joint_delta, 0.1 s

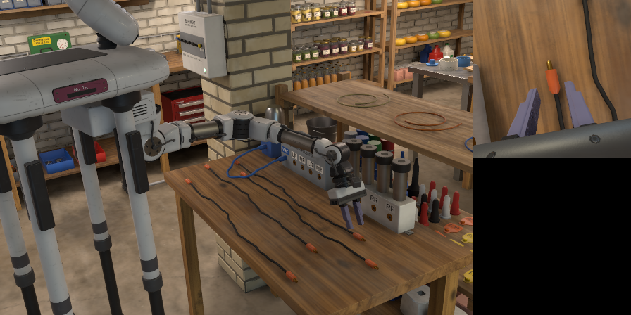R joints 0 86 96 80 -96 -61 23, 671 -473 47, -8 -39 -92, -98 20 0, 33. Torso joints 649. Base. Camera -484 -1316 858, 59 71 -38, 75 -66 -6

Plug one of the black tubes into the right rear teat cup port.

R517492519482501522502500 T497 B500500500
